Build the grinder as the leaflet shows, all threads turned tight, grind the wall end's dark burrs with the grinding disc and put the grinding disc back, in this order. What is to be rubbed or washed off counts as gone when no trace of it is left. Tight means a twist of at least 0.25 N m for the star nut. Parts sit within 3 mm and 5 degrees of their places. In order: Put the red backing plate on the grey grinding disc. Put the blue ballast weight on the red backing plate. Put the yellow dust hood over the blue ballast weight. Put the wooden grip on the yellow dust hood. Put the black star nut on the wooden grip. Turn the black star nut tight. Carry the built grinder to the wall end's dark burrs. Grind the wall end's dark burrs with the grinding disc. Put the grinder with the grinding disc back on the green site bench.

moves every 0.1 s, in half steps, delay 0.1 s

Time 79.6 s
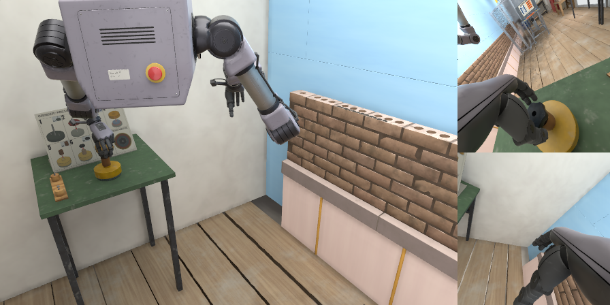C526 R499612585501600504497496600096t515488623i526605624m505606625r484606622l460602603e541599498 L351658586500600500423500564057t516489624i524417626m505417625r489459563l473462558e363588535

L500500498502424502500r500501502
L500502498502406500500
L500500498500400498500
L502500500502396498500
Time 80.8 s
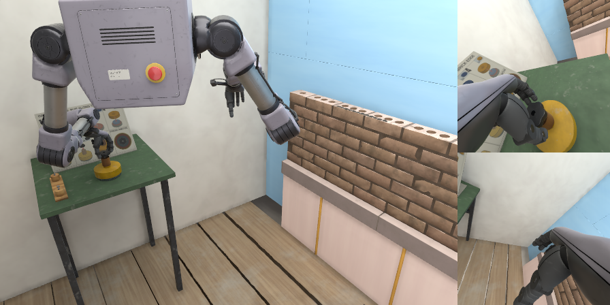C526 R499612585501600504497496600096t515488623i526605624m505606625r484606622l460602603e541599498 L352658586501600499480499402057t516489624i524417626m505418626r489460566l473462559e361609484

L502500502502398502500
L500500502500398504500
L500500504500400504500
L500500504500398504500
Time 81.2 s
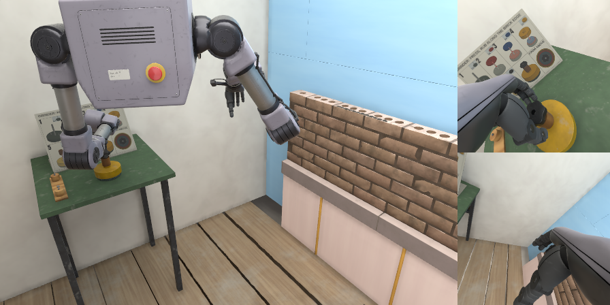C526 R499612585501600504497496600096t515488623i526605624m505606625r484606622l460602603e541599498 L352658586502600500555499416057t516489624i524417626m505418626r489460566l473462559e380612486

L500500504498396502500
L500498504498396502500
L498498502498398504500
L498500500498398502500
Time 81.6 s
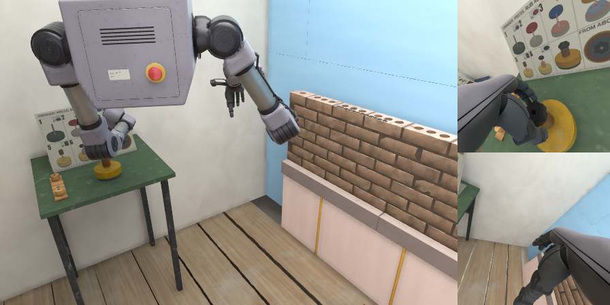C526 R499612585501600504497496600096t515488623i526605624m505606625r484606622l460602603e541599498 L351658587502600500598499479057t516489624i524417626m505418626r489460566l473462559e390610501

L498498502498396502500
L496496502498400502500
L496498500498398500500
L498498498498408500500t499496500i500503500m500503500
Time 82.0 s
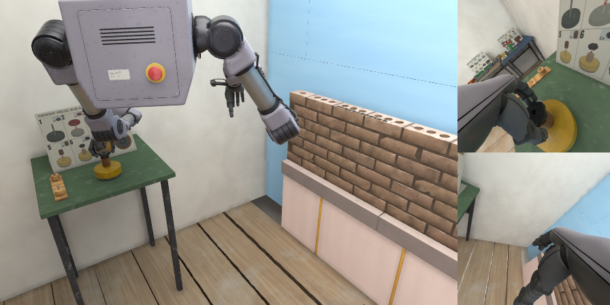C526 R499612585501600504497496600096t515488623i526605624m505606625r484606622l460602603e541599498 L351658587500600501585499553057t516489624i524417626m505418626r489460566l473462559e389602521

L498496498498436500500t499495500i500505500m500505500
L500498498498462500500m500505500
Lt500495500i500505500m500505500
L500498502498496498500i499505500m500505500
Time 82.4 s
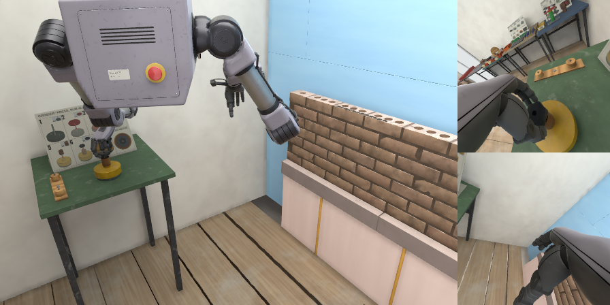C526 R498612585501600504497496600096t515488623i526605624m505606625r484606622l460602603e541599498 L351658587499600501547500588048t515485624i523422626m505422626r489460566l473462559e384593533

L500500500t500496500i500502500m500501500
Lt501487498i499507499m500507498r500500499l500500499
L500504500500508500500t503470493i499515497m500514495r500500497l500500498
L500510502500524500500t504457485i498522494m500522492l500500497
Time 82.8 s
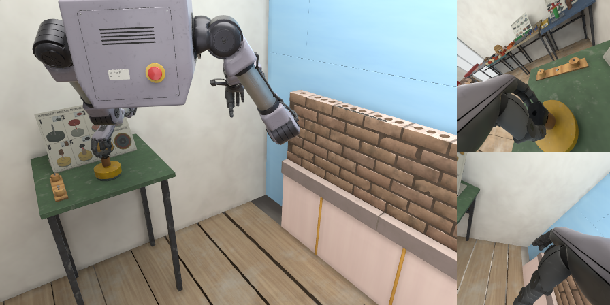C526 R499612585501600504497496600096t515488623i526605624m505606625r484606622l460602603e541599498 L351658587500600500546500589045t515483624i523423626m505424626r489460566l473462559e383593533

L500512502500548500500t504459485r500500497
L502512500500576500500t505458484i498523494m500523492r500500497l500500498
L504512500500596500500t507458484l500500498
L504512500502606500500t508458484r500500497l500500498
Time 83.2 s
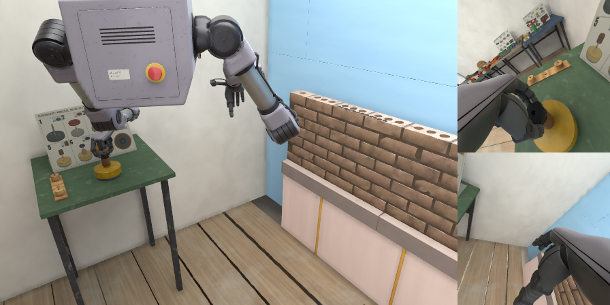C526 R498612585501600504497496600096t515488623i526605624m505606625r484606622l460602603e541599498 L351659587500600500579500561041t512481624i523425625m505424625r489460561l473462556e389601521

L504512498502606500500
L504512498500604500500t507458484r500499497l500499498
L504512498500604500500
L504512498500606500500
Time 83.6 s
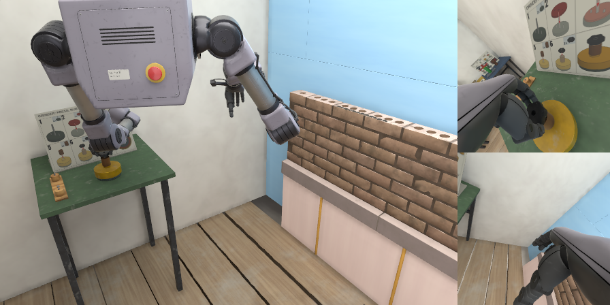C526 R498612585501600504497496600096t515488623i526605624m505606625r484606622l460602603e541599498 L351659587500600500600500496041t513481624i523425625m505424625r488459559l473462554e391608506

L504512496500604500500r500499498l500499498
L504512496502606498500
L504512496502604498500
L502512494500602498500
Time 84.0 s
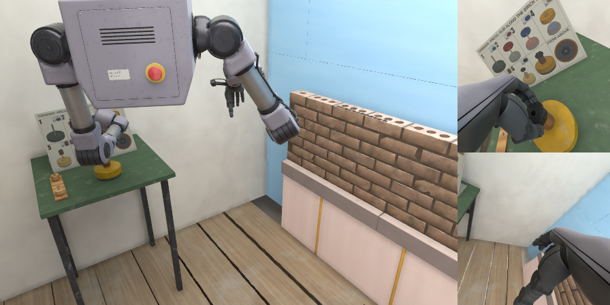C526 R498612585501600504497496600096t515488623i526605624m505606625r484606622l460602603e541599498 L351659587500600500567500426041t512482624i523426625m505425625r488458556l472461552e384612489

L502512494500606498500
L502512494500606498500
L502512494500606498500m500521493r500499500l500499500
L500512496500606498500
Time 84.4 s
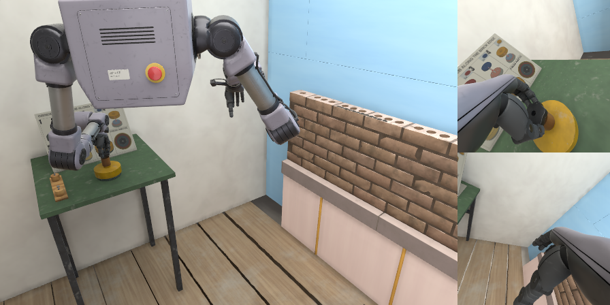C526 R498612585501600504497496600096t515488623i526605624m505606625r484606622l460602603e541599498 L352659587499600500485500401041t512482624i523426625m505425625r488458556l472461551e361609485

L500512496498604498500
L500512496498602498500
L500512496498604498500
L498512496498606498500
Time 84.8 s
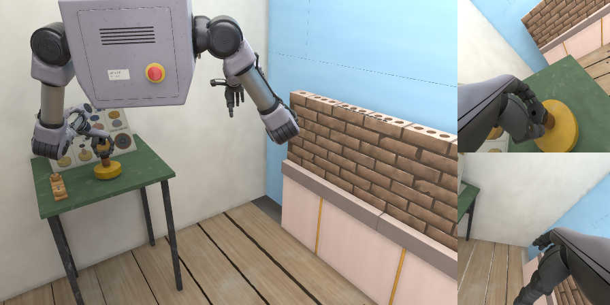C526 R498612585501600504497496600096t515488623i526605624m505606625r484606622l460602603e541599498 L351659586499600500419499441041t513482624i523426625m505425625r488457556l472460551e350603499

L498512496498604498500
L498512496498606498500
L500508496498590500500t502475494i499513498m500512497
L500504498498566500500t500498500i500502500m500502500
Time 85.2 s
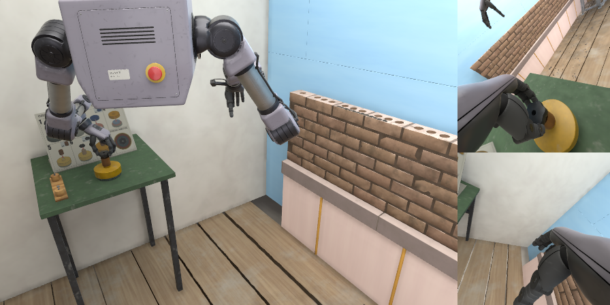C526 R498612585501600504497496600096t515488623i526605624m505606625r484606622l460602603e541599498 L351659586500600501401500514041t514481624i523425625m505425625r488457556l472460551e356595522

L500500498498540500500t500501500i500500499m500500499
Lt500501500i500499500m500500499
Lm500499500
Lt500500499i500499500
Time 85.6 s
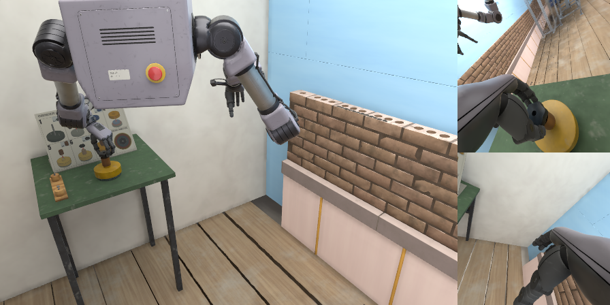C526 R499612585501600504497496600096t515488623i526605624m505606625r484606622l460602603e541599498 L351659586500600500408500538046t514484624i523424625m505423625r488457556l472460551e359592527

Lt500503499i500496500m500496500
L502500498500502500500t501508500i501493500m500492500r500502504l500502504
Lm500492500r500501505l500501504
L500500500t501503501i500498500m500497500r500501505l500501504
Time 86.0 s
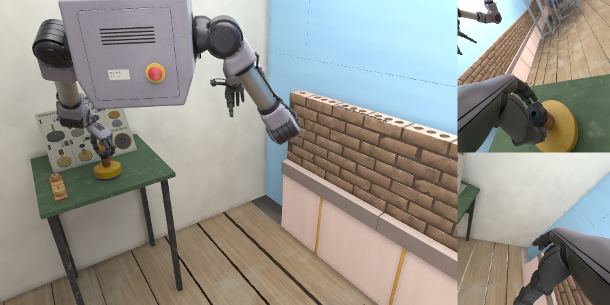C526 R499612585501600504497496600096t515488623i526605624m505606625r484606622l460602603e541599498 L351659586500600500408500539056t514489624i524418625m505417625r488458558l473461553e359592527

L500500500500494500500t501499500m500501500r500501506l500501504
L500498500500480500500m500503500l500501504
L500498500500458500500t500498500r500501504l500501503
L500500500500430500500
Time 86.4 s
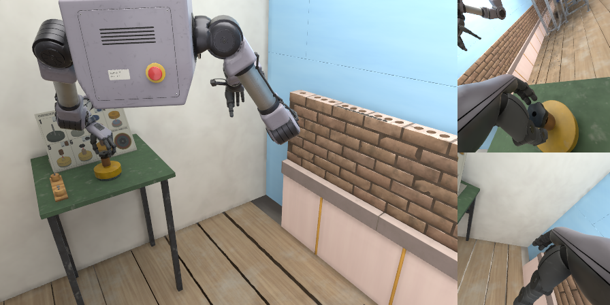C526 R499612585501600504497496600096t515488623i526605624m505606625r484606622l460602603e541599498 L351658586500600500404500528057t515490624i524417625m505417625r489459565l473462558e358593525

L500502498500408500500
L502502496500396500500
L502500498502396498500
L504500500502394498500
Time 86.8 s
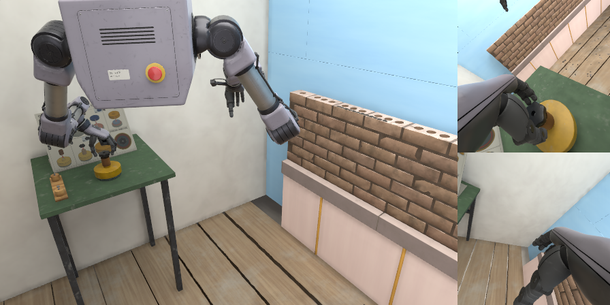C526 R498612585501600504497496600096t515488623i526605624m505606625r484606622l460602603e541599498 L351659586499600499408499460056t515489624i524417625m505418625r489460566l473462559e351601506

L502500502502398500500
L504500502502398500500
L502500502502398500500
L502500502502396502500
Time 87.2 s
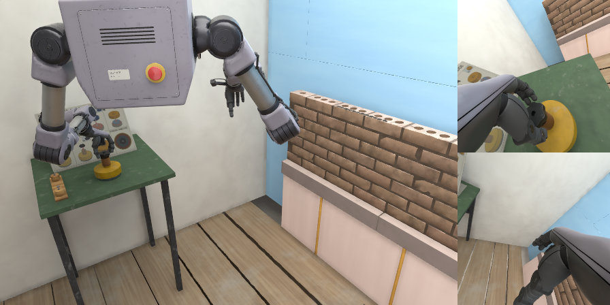C526 R498612585501600504497496600096t515488623i526605624m505606625r484606622l460602603e541599498 L352658586501600498464499407056t515489624i524417625m505418625r489460566l473462559e355607487

L502500504502398502500
L502500504502396502500
L500500502500394504500
L500500502500396504500
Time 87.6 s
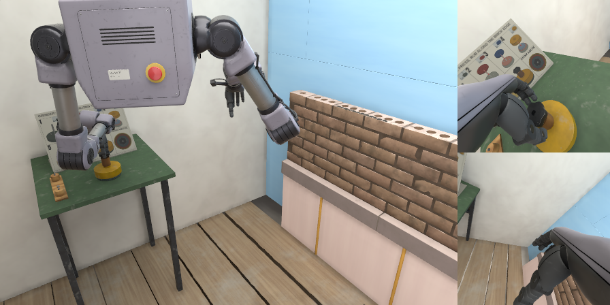C526 R499612585501600504497496600096t515488623i526605624m505606625r484606622l460602603e541599498 L352659587502600500540499408056t515489624i524417625m505418625r489460566l473462559e374612484

L500500504500396504500
L500500504498398504500
L500500504498394502500
L498498502500394502500
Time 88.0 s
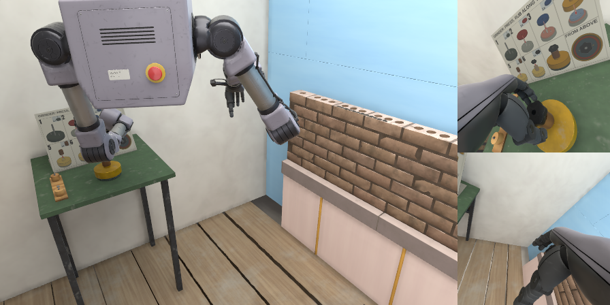C526 R499612585501600504497496600096t515488623i526605624m505606625r484606622l460602603e541599498 L352659587501600500593499464056t515489624i524417625m505418625r489460566l473462559e388611495

L498498500498398502500
L498498500498396502500
L498498502498394502500
L496498500498394500500
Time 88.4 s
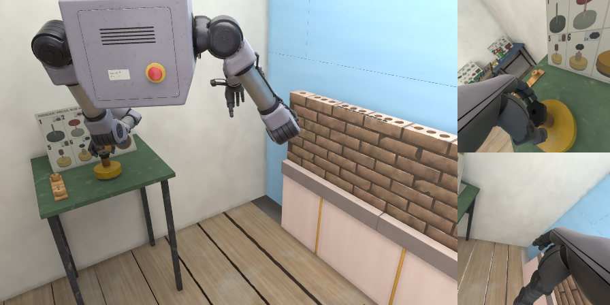C526 R499612585501600504497496600096t515488623i526605624m505606625r484606622l460602603e541599498 L351659587501600502592499540056t515489624i524417625m505418625r489460566l473462559e390605514

L496496500496404500500t500498500i500503500m500502500
L498496498496428500500t500495500i500505500m500505500
L500498498498456500500
L500500498498480500500t500495500i500505500m500505500
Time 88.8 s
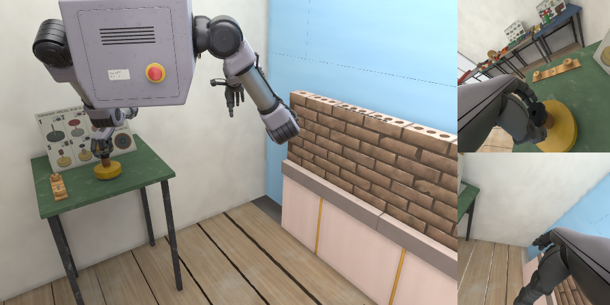C526 R498612585501600504497496600096t515488623i526605624m505606625r484606622l460602603e541599498 L351658587500600501551500586050t515486624i523421625m505421625r489460566l473462559e385595531

L498498500498494500500t500496500i500505500m500505500
Lt500496500i500505500m500500501
Lt501490499m500504499
Lt502474494i499511498m500512496r500500497l500500498
Lt504460486i498519495m500520492
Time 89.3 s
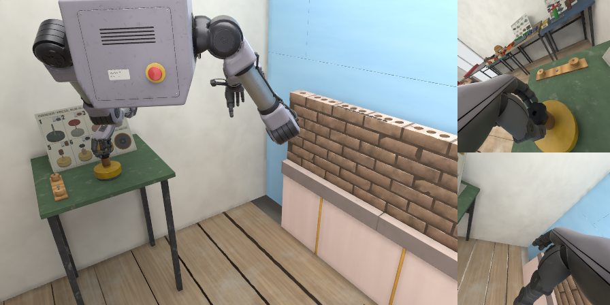C526 R499612585501600504497496600096t515488623i526605624m505606625r484606622l460602603e541599498 L351658587500600500546500589043t515482624i523424626m505424625r489460565l473462559e384593534

L500506500500512500500t505458485i498521495m500521493r500500497l500500497
L500512500500528500500t505457484i498523494m500523492r500500497
L502512500500556500500t505458484l500500498
L502512500500586498500r500500497l500500498
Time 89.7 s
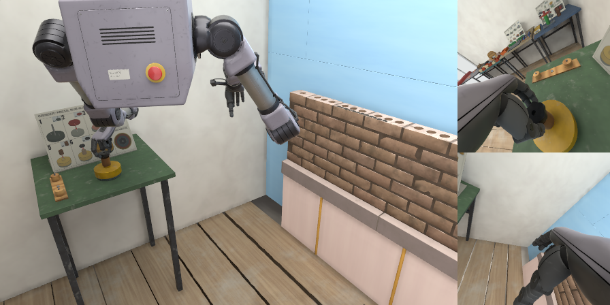C526 R499612585501600504497496600096t515488623i526605624m505606625r484606622l460602603e541599498 L350659587500600500559500581041t513480624i523425625m505424625r489460562l473462556e385594532

L504514498500602498500r500499497l500500498
L504514498500604500500
L504512498502604500500m500522493r500499497l500499498
L504512498502606500500
